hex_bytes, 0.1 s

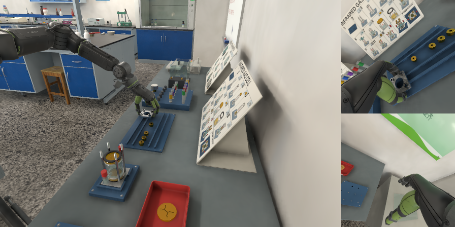R -297 44 42, 0 100 0, 90 0 -44, 96, tips 15 -12 123, 21 106 124, 4 106 125, -13 107 122, -28 104 102. L -107 443 814, 2 100 1, -98 1 20, 55, tips 15 -12 124, 23 -82 125, 6 -82 125, -10 -41 64, -21 -39 58. Base. Camera 467, 1 48 88, 100 -1 0

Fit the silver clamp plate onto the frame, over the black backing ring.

8008008008008008000008008008008008008008008008008008008008008008008008008008008008009898057D47FD7FF8357FD8008347FD8007FF7EB800800800800800800
